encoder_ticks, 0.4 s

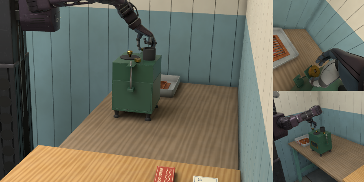R joints 103 22 -117 105 55 -61 93, 532 -2 274, 0 0 -100, 100 9 0, 40, tips 12 13 104, 20 66 105, 6 66 105, -8 34 55, -18 33 50. Torso joints 712. Base. Camera 513 -1968 683, -1 95 -30, 100 2 3
3215,2297,722,3243,2673,1348,3102,40,12,13,104,20,66,105,6,66,105,-8,34,55,-18,33,50,712,0,0,2048

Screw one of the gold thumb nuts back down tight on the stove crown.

3203,2254,730,3169,2698,1363,3072,41,12,13,104,20,66,105,6,66,105,-8,34,54,-18,32,49,711,0,0,2048
